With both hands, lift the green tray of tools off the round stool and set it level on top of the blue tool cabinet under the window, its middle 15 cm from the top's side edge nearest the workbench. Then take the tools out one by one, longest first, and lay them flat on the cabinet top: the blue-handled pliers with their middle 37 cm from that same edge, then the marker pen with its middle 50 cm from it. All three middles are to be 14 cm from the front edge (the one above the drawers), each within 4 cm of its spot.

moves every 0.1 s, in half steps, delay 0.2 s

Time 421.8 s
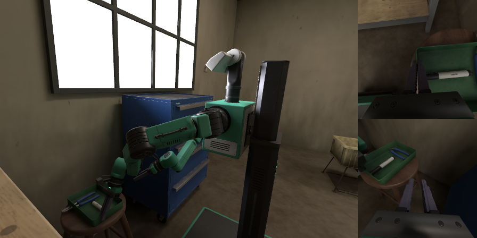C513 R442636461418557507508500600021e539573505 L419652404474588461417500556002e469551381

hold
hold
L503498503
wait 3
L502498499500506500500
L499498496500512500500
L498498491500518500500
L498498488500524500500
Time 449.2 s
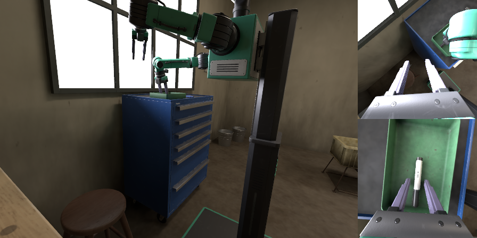C513 R475526545518594529584500446038e539465524 L440470495483588544594500535043e467444400

hold
R504498499500500500492
hold
R502500499500500500493
hold
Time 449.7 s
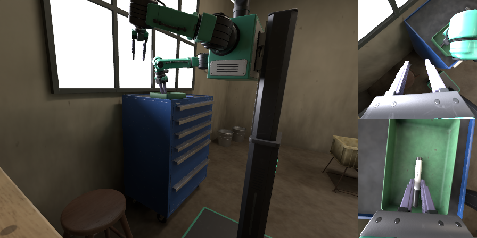C513 R475526544518594529585500447016e539465524 L440471495483588544594500535043e467444400

hold
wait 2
R503488497
R503474497
R503460497
R502454496
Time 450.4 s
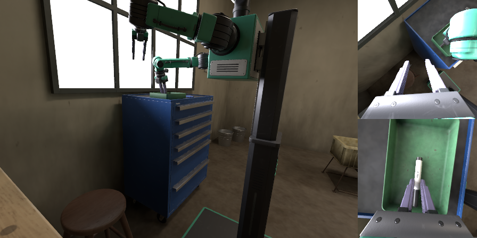C513 R474525544518594529585500447016e539465524 L440471495483588544594500535043e467444400

R502452496
R502458496
R502474496
R503490497
hold
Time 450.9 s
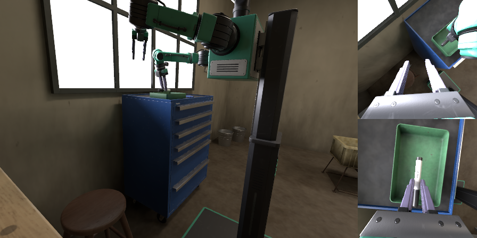C513 R474514544518594529584501446016e539461524 L440470495483588544594500535043e467444400

R503498500
R505498503
R515498519500496500500
R528498537500492500500
R540498555500486500500
R549498569500480500500
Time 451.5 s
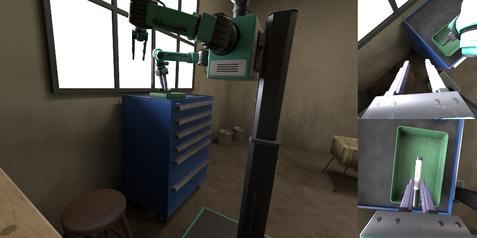C513 R475513545518594529585500447016e540460525 L440471495483588544594500535043e467444400

R555498579500474500500
R557498582500470500500e567492538
R558498584500468500500
R558496584500464500500
R558498584500462500500
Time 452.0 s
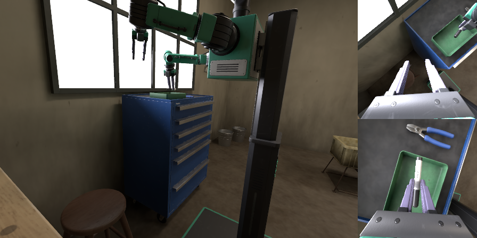C513 R487513564512594532594500465016e555460536 L440471495483588544594500535043e467444400

R557498585500462500500
R557496585500462500500
R557496585503460500500
R558496584503462500500
R557496582501464502500
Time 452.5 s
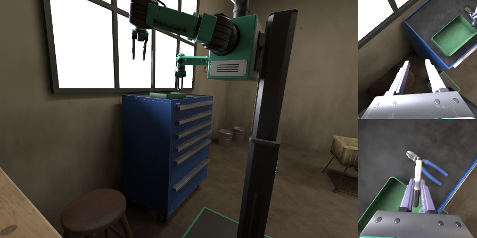C513 R503513588500594533600500499016e573460541 L440470495483588544594500535043e467444400

R556496584500464500500
R556498584502466499500e503494500
R556502584503470500500e487494503
R553508578503474500500
R540526558503482500500
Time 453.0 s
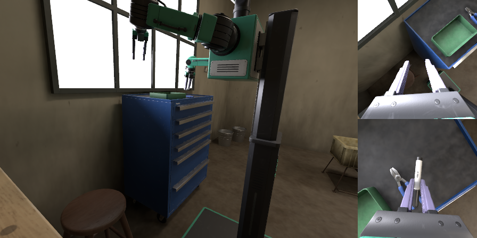C513 R518513611489594532595500532016e581460542 L440470495483588544594500535043e467444400

R525546537502490499500
R513552515502494499500
R504546502
R502532496
R499518493
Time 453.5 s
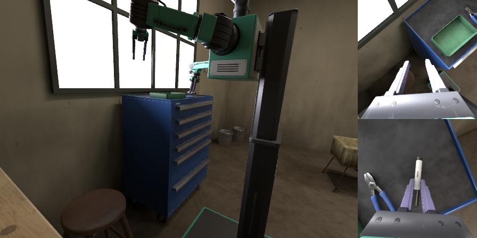C513 R527522626484594530589500546016e573462541 L440471495483588544594500535043e467444400

R501508494
hold
hold
hold
R501502494500500500517
